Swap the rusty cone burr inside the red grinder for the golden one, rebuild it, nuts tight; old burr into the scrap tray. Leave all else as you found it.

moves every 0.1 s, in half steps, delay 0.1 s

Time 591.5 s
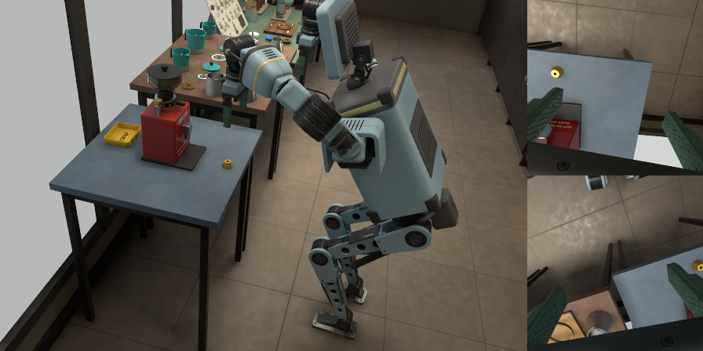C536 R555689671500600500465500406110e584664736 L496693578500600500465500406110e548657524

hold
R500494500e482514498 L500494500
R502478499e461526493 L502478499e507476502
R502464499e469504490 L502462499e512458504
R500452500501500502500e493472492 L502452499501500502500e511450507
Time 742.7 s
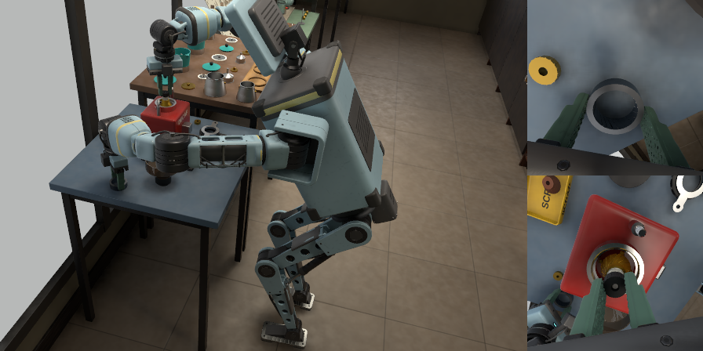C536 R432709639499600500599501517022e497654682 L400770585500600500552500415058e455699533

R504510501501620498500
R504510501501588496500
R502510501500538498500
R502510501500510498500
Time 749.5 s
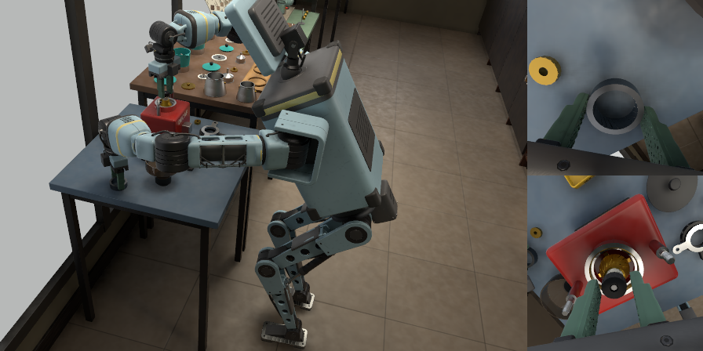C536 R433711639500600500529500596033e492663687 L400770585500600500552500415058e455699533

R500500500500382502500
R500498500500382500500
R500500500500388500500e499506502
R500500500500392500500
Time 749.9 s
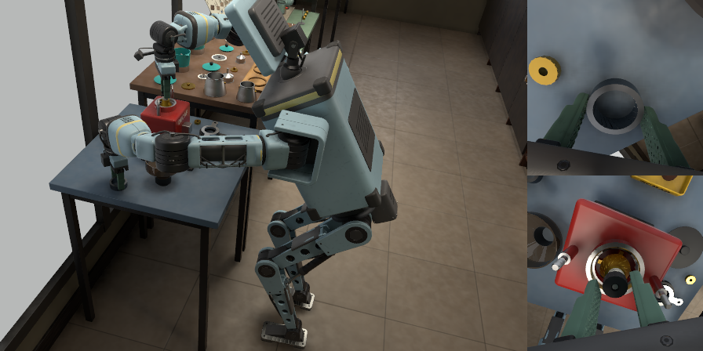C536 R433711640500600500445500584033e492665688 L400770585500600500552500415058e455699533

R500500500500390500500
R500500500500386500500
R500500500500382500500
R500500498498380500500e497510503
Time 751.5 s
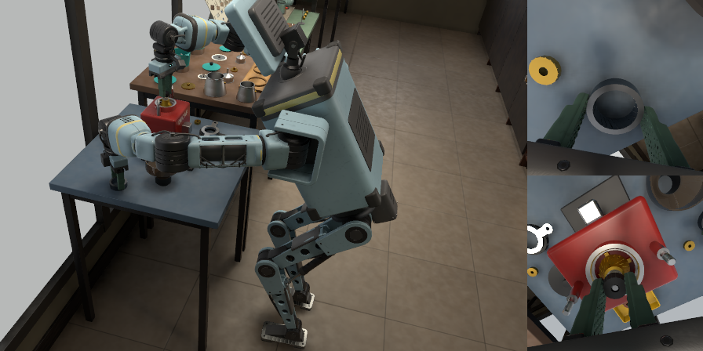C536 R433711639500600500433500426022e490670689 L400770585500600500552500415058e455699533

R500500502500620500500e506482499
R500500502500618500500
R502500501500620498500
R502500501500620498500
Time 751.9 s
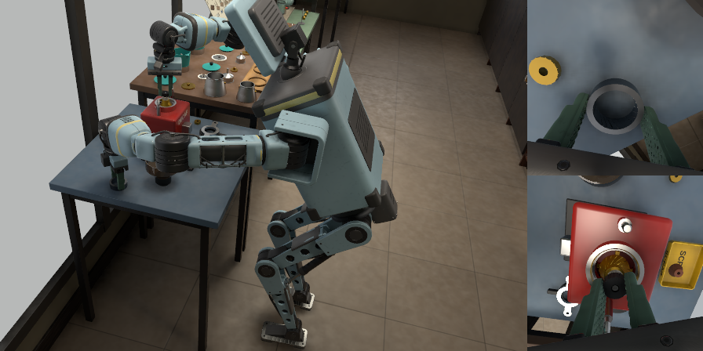C536 R432711639500600500400500506022e491667689 L400770584500600500552500415058e455699533

R502500501500620498500
R502502501500620498500e507480494
R502502501500618498500
R502502501500618498500
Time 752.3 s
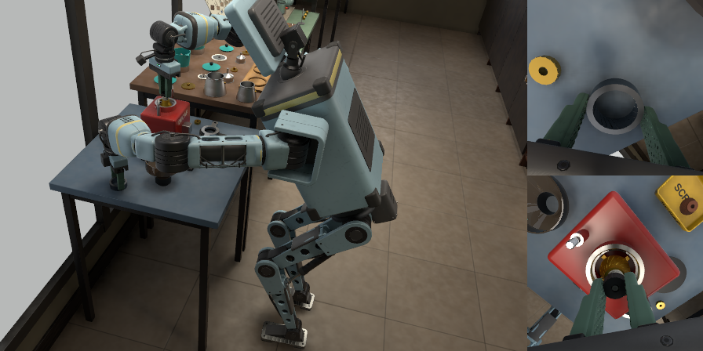C536 R432711639499600500443499582022e492664688 L400770584500600500552500415058e455699533

R502502501500620498500
R502502501500620498500
R502502501500620498500
R504502499500620498500e508480490
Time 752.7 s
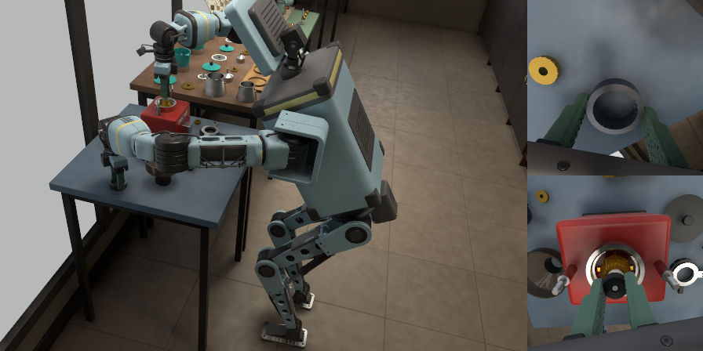C536 R432711639499600500528500596022e493661687 L400770584500600500552500415058e455699533

R504502499500620498500
R504504499500620498500
R504504501500618498500
R504504501500618498500e509480487
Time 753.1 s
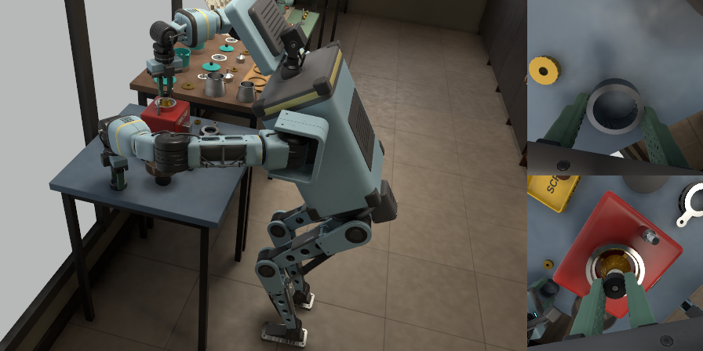C536 R432711639499600500593500537022e495656684 L400770584500600500552500415058e455699534

R504504499500620498500
R504504499500618498500
R502504501500582498500
R502504501500536498500
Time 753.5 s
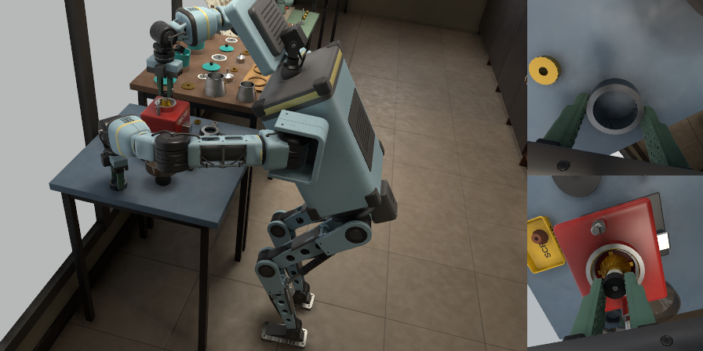C536 R432710639499600500589501455022e497653681 L400770584500600500552500415058e455699533

hold
hold
R502504500500450498511
R502504500500400498500
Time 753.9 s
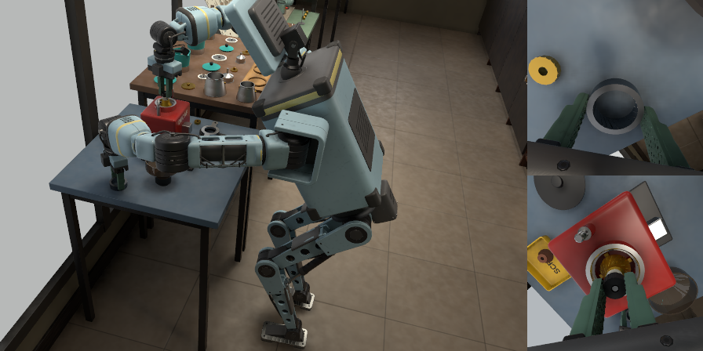C536 R432710639499600500587501451024e497653682 L400770584500600500552500415058e455699533

R500502500498380500500
R500500500498380500500e493516512
R500498500500380500500
R502498500500380500500
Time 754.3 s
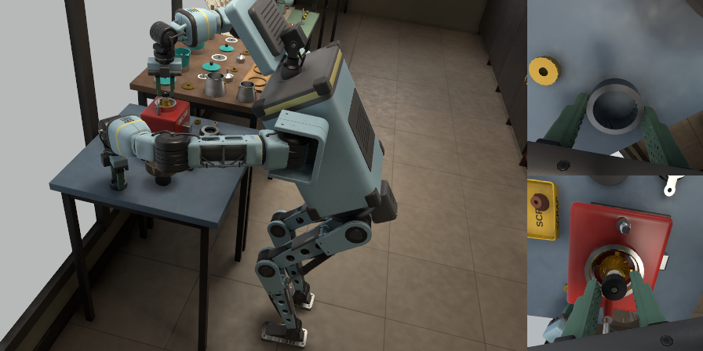C536 R433711640500600500593500536033e495657685 L400770585500600500552500415058e455699533

R500500500500382502500
R500500500500382502500
R500500500500380500500
R500500500500380500500
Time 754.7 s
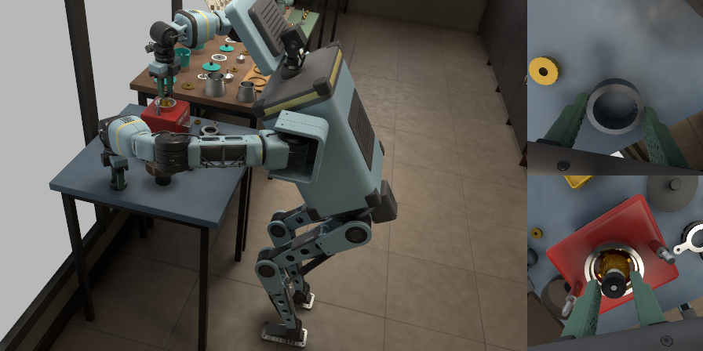C536 R433711639500600500530500595033e493662687 L400770585500600500552500415058e455699533

R500500498498382500500e495512505
R500500500500380500500
R498500500500380502500
R500500500500382500500
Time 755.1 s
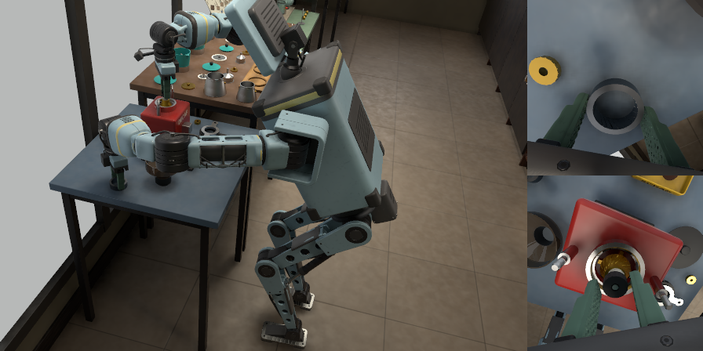C536 R433711639500600500444500583033e492665688 L400770585500600500552500415058e455699533

R500498500500380500500
R500500500500380500500
R500500500500382500500e496508501
R500500500500382500500
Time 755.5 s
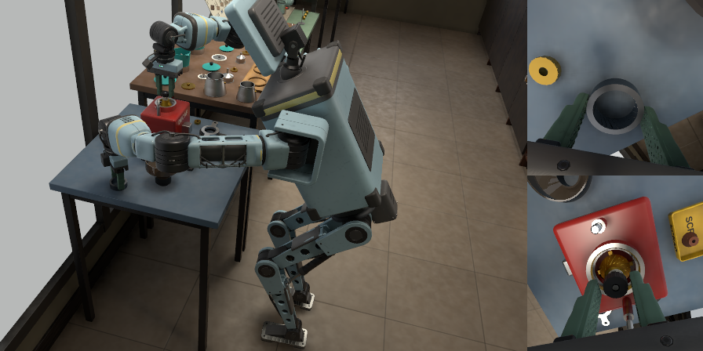C536 R433711639500600500400500508033e491668689 L400770585500600500552500415058e455699533

R500500500500380502500
R500500500500380500500
R500500500500382500500
R500500498500380500500
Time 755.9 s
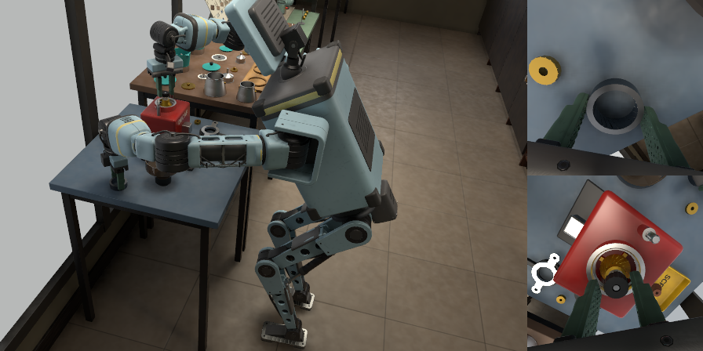C536 R433711639500600500431500427033e490671690 L400770585500600500552500415058e455699533

R500500500500380500500
R500500500500398500467
R500500500500480500500e502498501
R500500500500570500500
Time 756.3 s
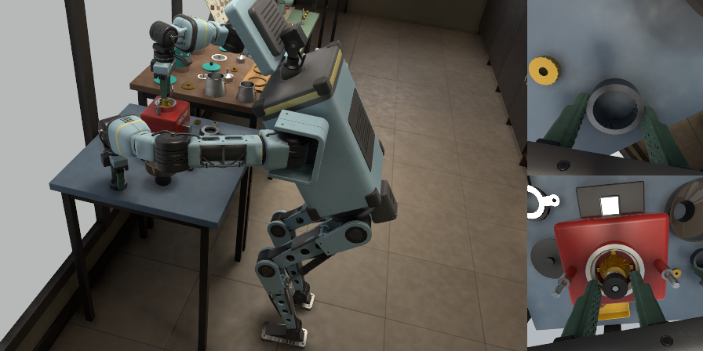C536 R433711639500600500500500400024e489673690 L400770585500600500552500415058e455699533

R500500500500612500500
R500500500500620500500
R500502500500620500500e506484499
R500502502500620498500
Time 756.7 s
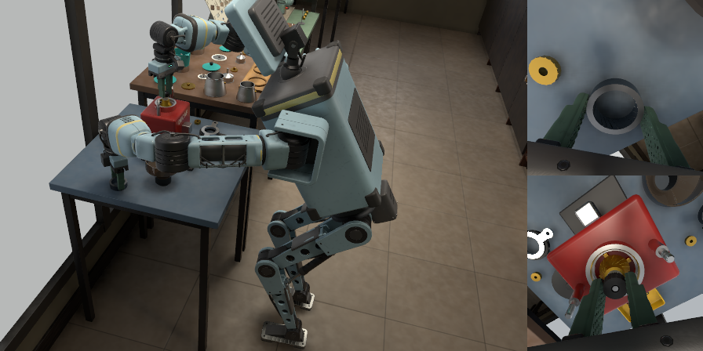C536 R433711639500600500428500431023e490670689 L400770584500600500552500415058e455699533

R500502502500618498500
R500502502500618498500
R500502502500620498500
R502502501500620498500e505482497
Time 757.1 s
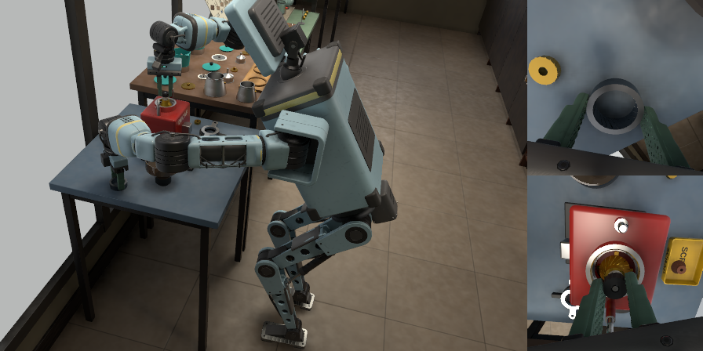C536 R432711639500600500401500513023e491668689 L400770584500600500552500415058e455699533

R502502501501620498500
R502502501501618498500
R502502501500620498500
R502502501500620498500
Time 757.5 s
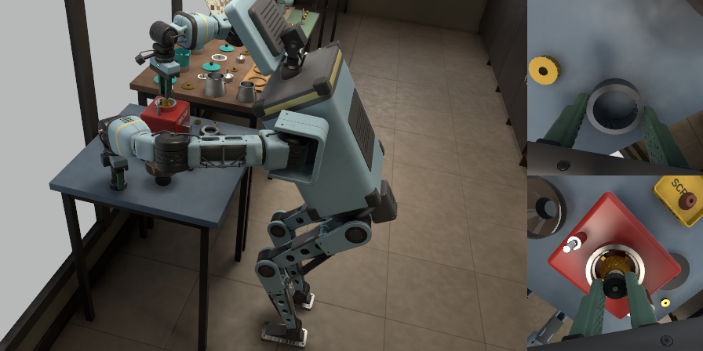C536 R432711639499600500448499586023e492664688 L400770584500600500552500415058e455699533

R504502501500618498500e507482494
R504504501500620498500
R504504501500620498500
R504504499500618498500
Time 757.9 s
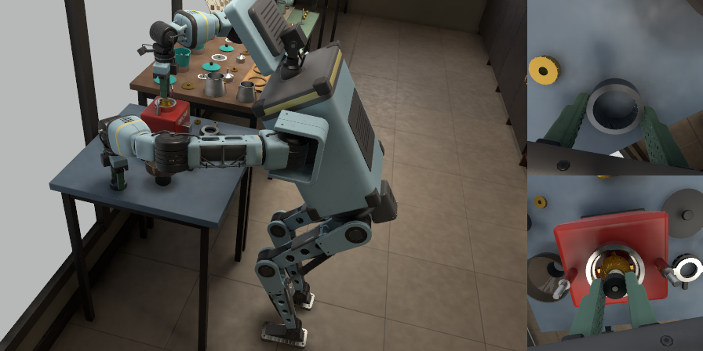C536 R432711639499600500535500594023e493661687 L400770584500600500552500415058e455699533

R504504499500618498500e510480489
R504504499500618498500
R504504499500620498500
R504504499500620498500
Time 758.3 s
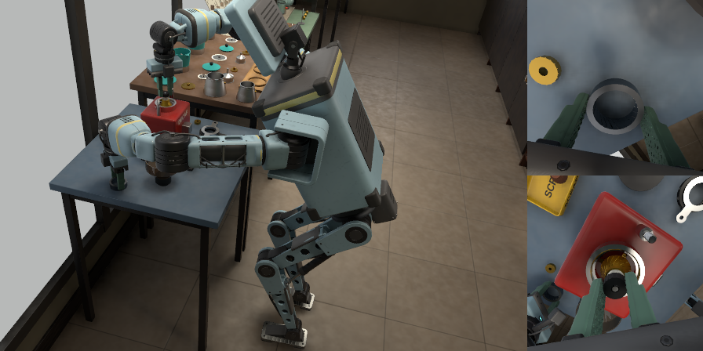C536 R432711640499600500595501532023e495656684 L400770585500600500552500415058e455699533

R504506499500620498500
R504506499500612498500
R502506500500570498500
hold
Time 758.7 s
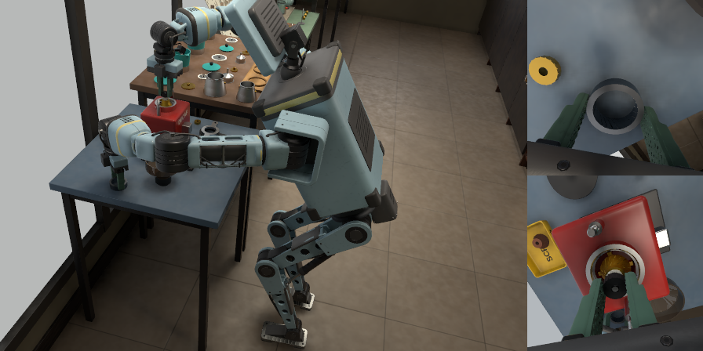C536 R432711639499600500587501451023e497653682 L400770585500600500552500415058e455699533

hold
hold
R502504500500450498510e497506503
R502504500500400498500
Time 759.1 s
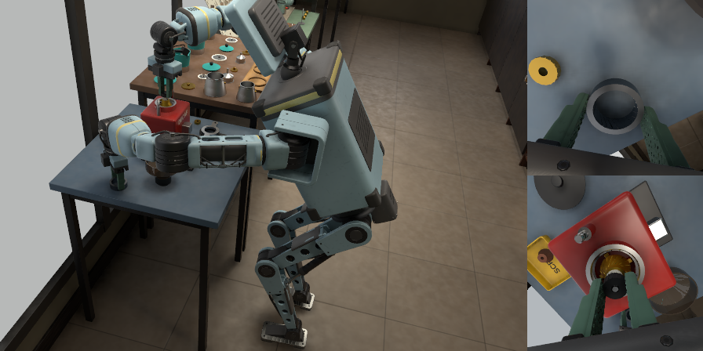C536 R432711639499600500587501451023e497653682 L400770584500600500552500415058e455699533

R502504500500380500500
R500500500500380500500
R500498500500382500500
R500500500500382500500
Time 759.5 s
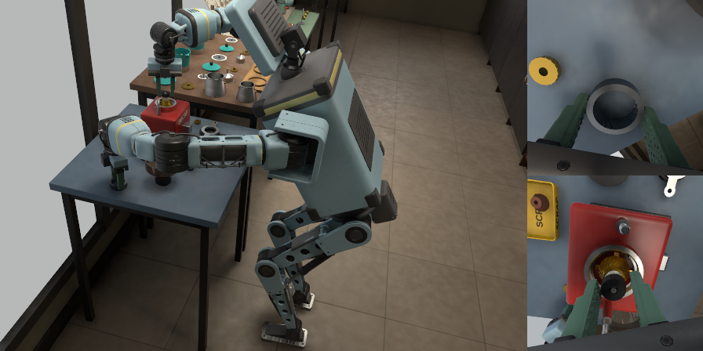C536 R433711640500600500593500536033e495658685 L400770585500600500552500415058e455699533

R500500500500380500500e494514508
R500500500500380500500
R500500498498382500500
R500500500498382500500
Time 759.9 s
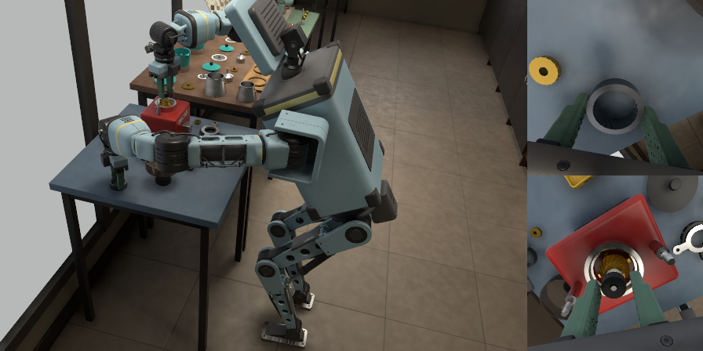C536 R433711639501600500530500595033e493662687 L400770585500600500552500415058e455699534

R498500500500380502500
R500500500500380502500
R500500498500382500500e497512503
R500498500500382500500
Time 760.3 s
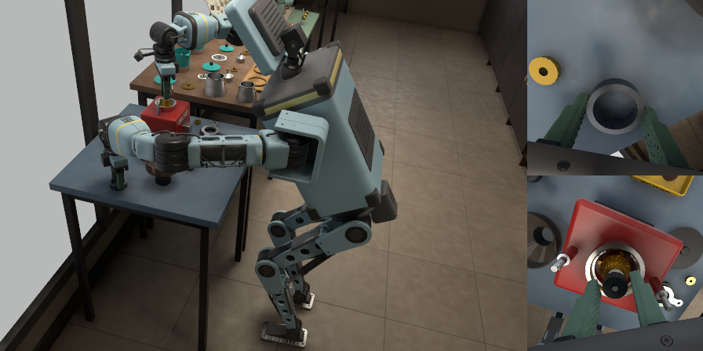C536 R433711639500600500444500583033e491665688 L400770585500600500552500415058e455699533

R500500500500380500500
R500500500500380500500
R500500500500380500500
R500500500500382500500
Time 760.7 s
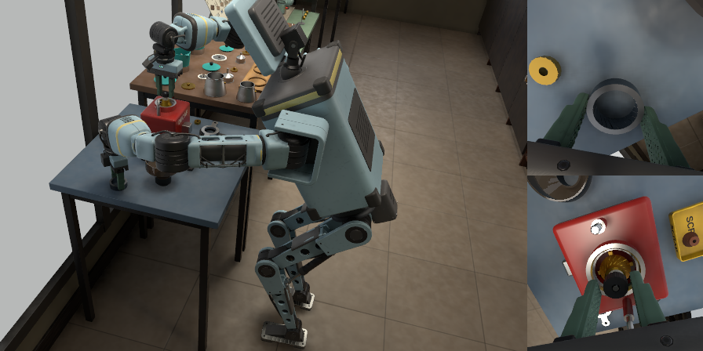C536 R433711639500600500400500508033e490669689 L400770585500600500552500415058e455699533

R500500500500382502500e499508504
R500500500499382502500
R500500500500380500500
R500500500500380500500
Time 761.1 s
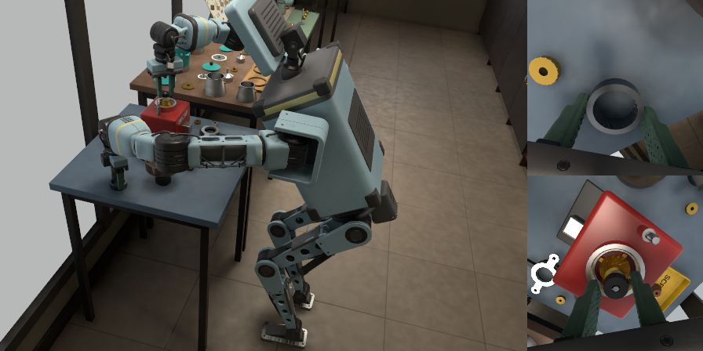C536 R433711640500600500431499427033e490671690 L400770585500600500552500415058e455699533

R500500500500380500500
R500500500500396500467
R500500500500476500500e500496498
R500500500500564500500
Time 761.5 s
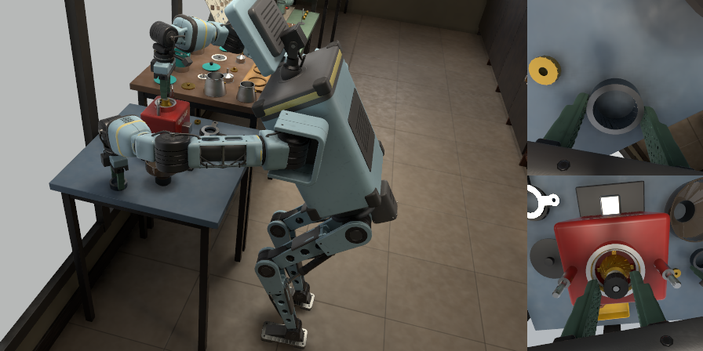C536 R433711639500600499501499400024e489673690 L400770585500600500552500415058e455699533

R500500500502604500500
R500500500502610500500
R500500500500610500500
R500502502500610500500e506484501
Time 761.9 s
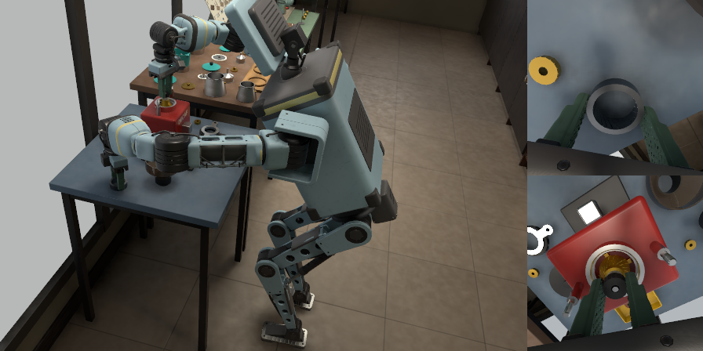C536 R433711639500600500433500426023e490671689 L400770584500600500552500415058e455699533

R500502502500610498500
R500502502500610498500
R500502502500610500500
R500502502500610500500
